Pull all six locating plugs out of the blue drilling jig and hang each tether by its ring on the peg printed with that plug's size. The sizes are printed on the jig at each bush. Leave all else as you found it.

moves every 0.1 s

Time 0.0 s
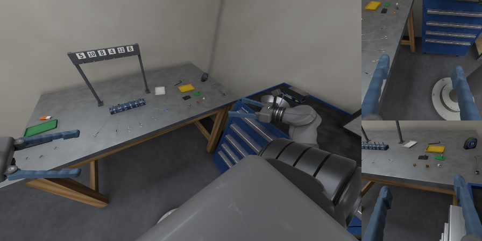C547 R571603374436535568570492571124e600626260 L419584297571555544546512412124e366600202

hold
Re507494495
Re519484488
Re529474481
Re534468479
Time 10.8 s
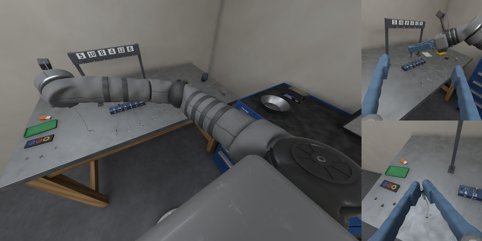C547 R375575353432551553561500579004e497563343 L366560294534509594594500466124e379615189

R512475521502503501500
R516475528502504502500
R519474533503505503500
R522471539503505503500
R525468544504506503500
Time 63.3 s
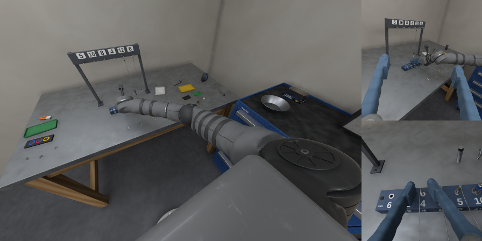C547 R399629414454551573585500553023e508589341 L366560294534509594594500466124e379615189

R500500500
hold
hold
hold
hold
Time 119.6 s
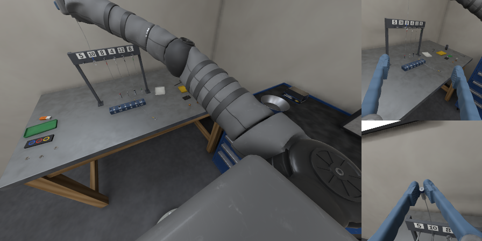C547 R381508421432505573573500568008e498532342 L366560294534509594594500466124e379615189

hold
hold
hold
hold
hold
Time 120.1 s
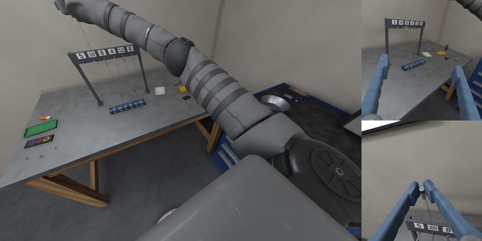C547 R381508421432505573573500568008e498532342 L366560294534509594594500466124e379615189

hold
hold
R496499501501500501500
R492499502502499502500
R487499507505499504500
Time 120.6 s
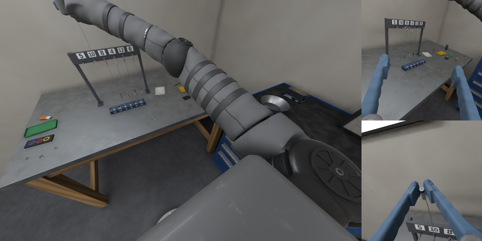C547 R379508421431504573573500569008e497532341 L366560294534509594594500466124e379615189

R486499512507498506500
R487500516508498507500
R490500517508498507500
R495499515506498506500
R498499512505499505500
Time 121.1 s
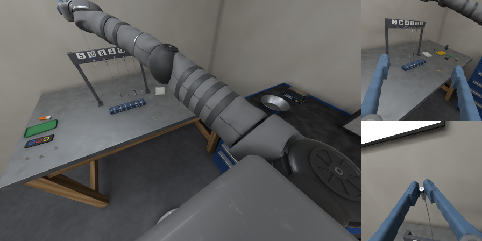C547 R382508427430490571571500570008e493534333 L371560294535509593594500465124e383615188

hold
R500500503
hold
hold
hold
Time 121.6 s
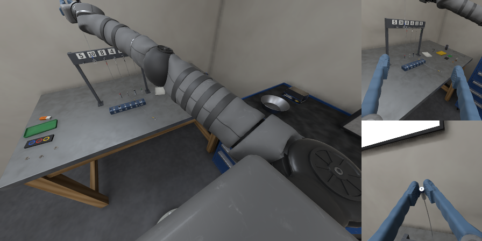C547 R375508429430487570571500571008e485534332 L366560294534509594594500466124e379615189

hold
hold
hold
hold
hold
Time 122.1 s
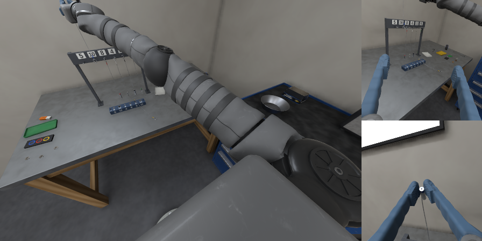C547 R375508429430488570571500571008e485534332 L366560294534509594594500466124e379615189

hold
hold
hold
hold
hold
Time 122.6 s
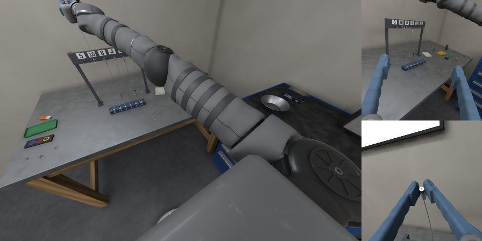C547 R375508429430488570571500571008e485534332 L366560294534509594594500466124e379615189

hold
hold
hold
hold
hold
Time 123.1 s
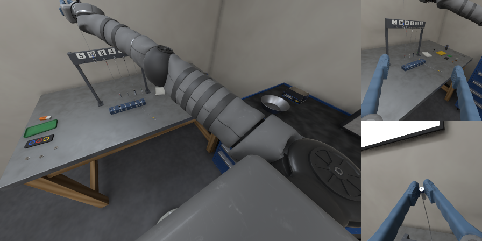C547 R375508429430488570571500571008e485534332 L366560294534509594594500466124e379615189

hold
hold
hold
R501507497498500499500
R503513494496500497500
R509517490493499493500
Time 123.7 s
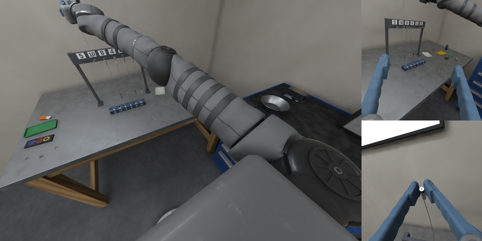C547 R382509427431490571572500570008e493535333 L371560294535509593593500465124e383615188

R514517485489497488500
R518514481486496485500
R520512478485495483500
R521512475484495482500
R522512472484494482500e524478507
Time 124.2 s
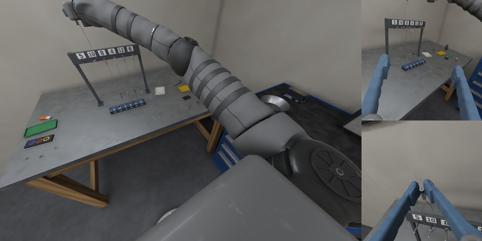C547 R389515420428515568569500573008e508531342 L371560294535509593593500464124e383615188

R524517466484493482500
R525523462485493482500
R525532457487493484500
R522539455489495486500
R517547456491499489500
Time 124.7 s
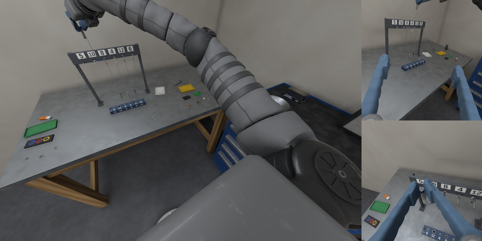C547 R399526404430544556562500579008e520528346 L371560294535509593593500464124e383615188

R512552460493502492500
R508557465495506495500e512512507
R505560471497508497500e507515506
R503563477498510499500e500518504
R501564483499511499500
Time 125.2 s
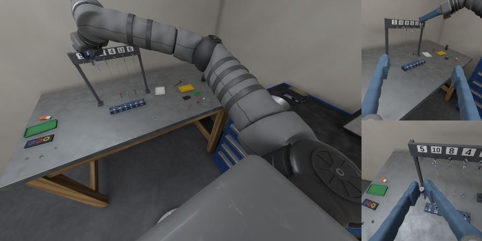C547 R396549391437552557567500574008e519533352 L366560294534509594594500466124e379615189

R499566491500513500500
R497566497501514501500
R495566505502515501500
R492565511503515502500
R490562520505514503500
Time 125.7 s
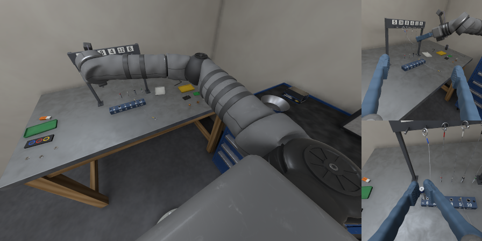C547 R395577390449551569580500560008e512546351 L366560295534509594594500466124e379615189

R487559525506513504500
R484555532507511504500
R482551536507508504500
R480545539507505504500
R481539539507502504500
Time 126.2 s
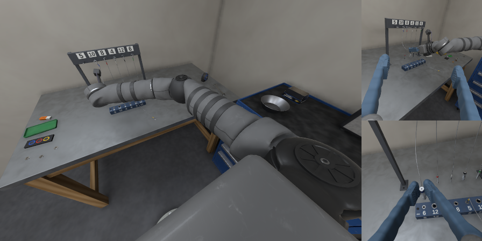C547 R395600402459542581589500546008e504561342 L371560294535509593594500465124e383615188

R484529532506501503500
R489520523505500502500
R494510513
R497505507
hold
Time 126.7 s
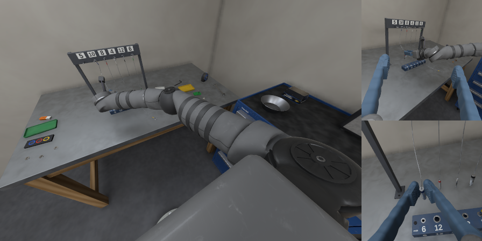C547 R390608411458536583589500545008e496567335 L371560294535509593594500465124e383615188

hold
hold
R500499500500500501500
hold
hold
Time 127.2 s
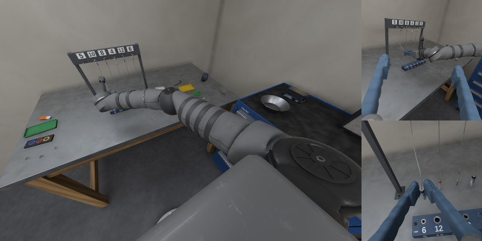C547 R390608412458536583589500545008e496567335 L371560294535509593593500465124e383615188

R500500500
hold
R500501500
R498506503500497499500
R496514507499493499500
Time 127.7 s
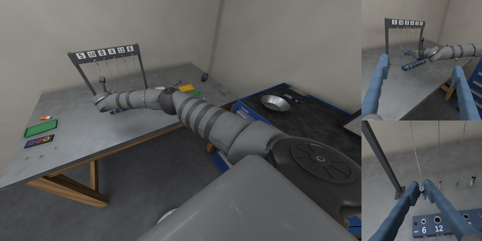C547 R383609413457536583589500546008e490567337 L366560294534509594594500466124e379615189

R492526514498487499500
R490536519497482498500
R490536519497481498500
R491530515498483499500
R494517509499489500500
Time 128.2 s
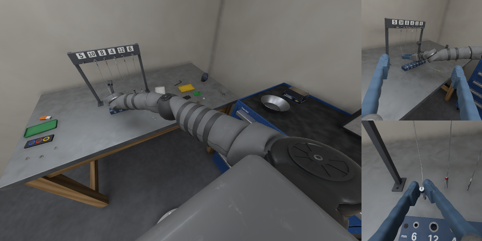C547 R380621419441540570577500564008e488572334 L366560294534509594594500466124e379615188

hold
hold
hold
hold
hold
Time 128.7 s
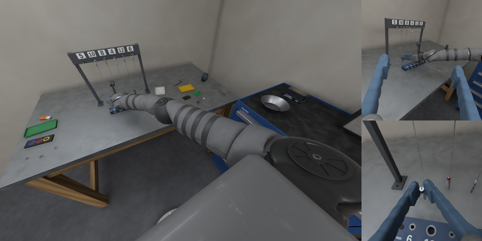C547 R385623420438540568574500567008e491573329 L371560294535509593594500465124e383615188

hold
R500500500500500500518
hold
hold
hold
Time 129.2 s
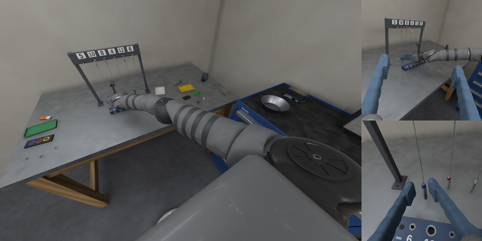C547 R379623420438540567573500568026e486573331 L366560294534509594594500466124e379615189

R501500499
R506498494
R513495487e536486533 L501501502
R524489480 L504502508499499500500
R533485475500499501510 L509505515498498501500
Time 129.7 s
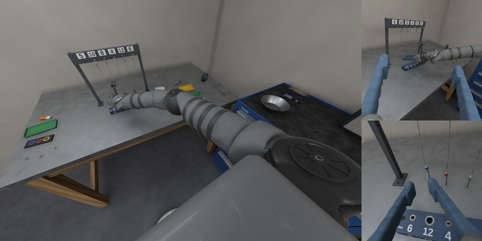C547 R390621415439540568574500567026e501570338 L372560295535509593594500465124e383615188

R544479479501497502500 L516509528497497501500
R552473487502495503519 L523514540496497501500e501504520
R558469497503494505500 L528517550494496501500e500504528
R560468502504493506510 L531518554494495502500e500503533
R561468505504492506500 L532519556494495502500e500502536
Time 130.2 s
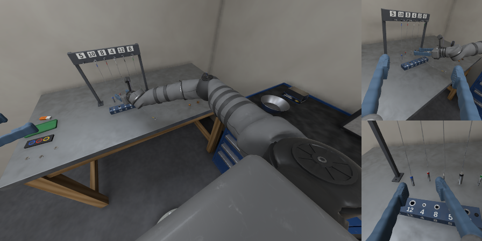C547 R412610411432533566570501572055e532564352 L382566313530516594595499470124e383616197

R561468505504492506509 L533520557494495502500e502501539
R562468506504492506500 L532520558493495502500e503500543
R562469505504492506510 L532520558493494502500e505500546
R562469506504492505500 L531519559493493502500e509500549
R561468505504492505509 L530519559493491501500
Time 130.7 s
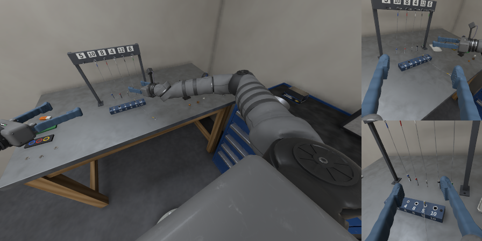C547 R431597414423524559561502579080e557561357 L390574338521526594598499479124e381616215

R562468505504493506500 L529519560493490501500
R561469505504493506510 L528519559493490500500
R557471505504493505500 L526518555494490500500
R551474505503493505500 L524516550495491500500e495477536
R545476504503494504509 L522514545495491501500e467451522
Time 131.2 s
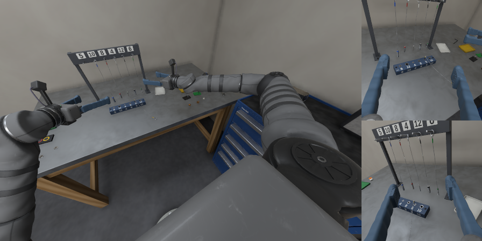C547 R455584417416515552553502585099e583559350 L401582362508534594600498492124e386614236

R538480503503495504500 L516512537496493501500e450432513
R531484503502496503500 L512511529496494500500e451423511
R527486502502497503500 L509510525497495499500e458418513
R525486503502497502500 L509510524497495499500e466407518
R526487502502497502510 L509510524496496499500e477396523
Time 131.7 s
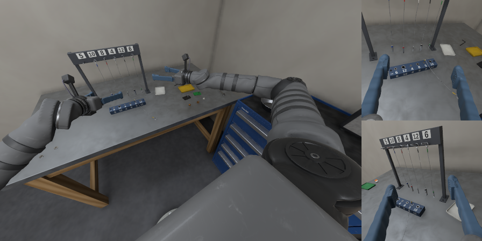C547 R474578416413510549549501587108e600561340 L415586374501538592600499499124e373583242

R527485503502497503500 L507510525496495499500e491392529
R529485503502497503500 L505510526495495500500e506409533
R530484503502496503500 L506510527496494500500e517440535
R533483503502496503508 L510511531495494500500
R539479503502495504500 L517513541495492500500
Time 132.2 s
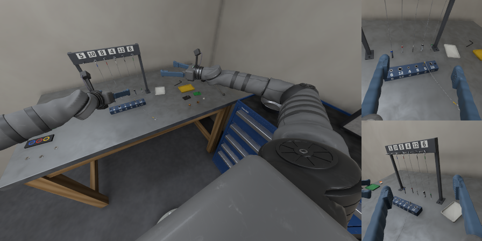C547 R487571417411505545545501589120e608563334 L418590385494543590600498507124e375552256

R544477503503495505504 L523515550494491500500
R540479503503495504500 L526517554493490500500
R529485502 L524516550494490500500e560501551
R515491502501498502500 L519513539495492500500
R506496501 L514509527497494501500
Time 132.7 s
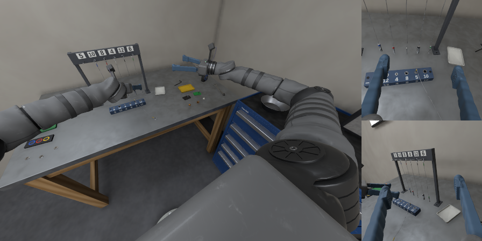C547 R493564420408500539539500592124e609563332 L421596407482551584598499521124e392552277

L508505515
hold
hold
L500501500
hold
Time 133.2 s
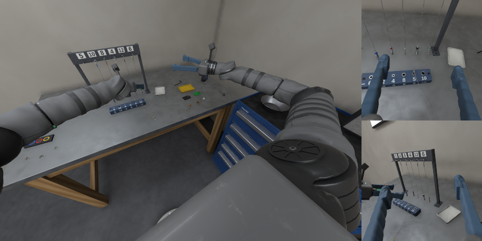C547 R494564420408500539539500592124e609563332 L423597409480551584597500523124e398552281

hold
hold
hold
hold
hold
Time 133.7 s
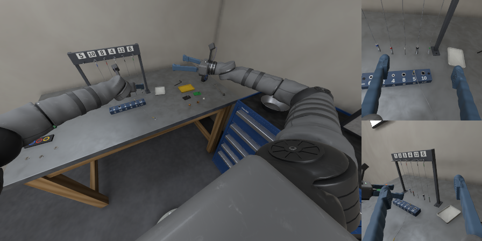C547 R494564420408500539539500592124e609563332 L423597409480551584597500523124e397552281

hold
hold
hold
hold
hold
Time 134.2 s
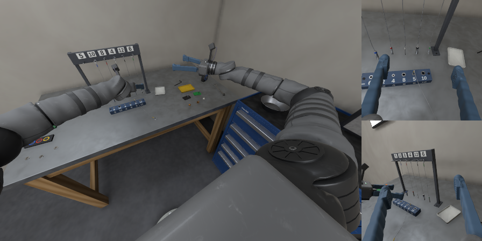C547 R494564420408500539539500592124e609563332 L423597409480551584597500523124e397552281

hold
hold
hold
hold
hold
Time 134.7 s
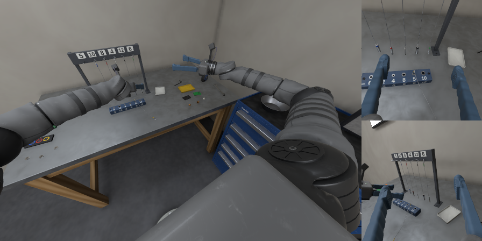C547 R494564420408500539539500592124e609563332 L423597409480551584597500523124e397552281

hold
hold
hold
hold
hold
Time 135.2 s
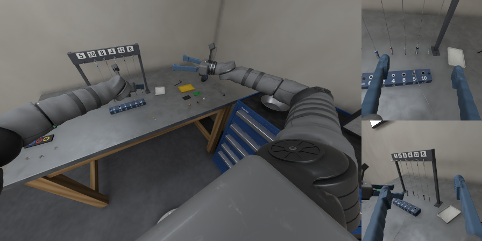C547 R494564420408500539539500592124e609563332 L423597409480551584597500523124e397552281

hold
hold
hold
hold
hold
